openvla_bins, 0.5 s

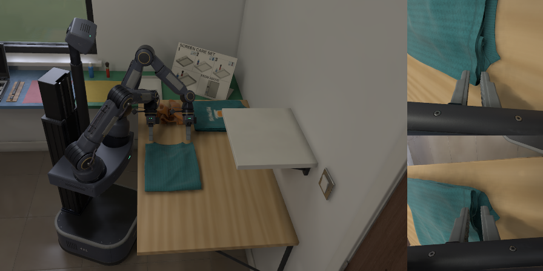R -282 15 2003, 0 100 4, -15 -4 99, 16. L -83 13 2033, 2 100 4, -16 -4 99, 16. Base. Camera 2172, 9 -76 -64

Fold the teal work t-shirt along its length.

130 113 112 174 127 135 47 130 113 112 173 127 136 54 128 128 128
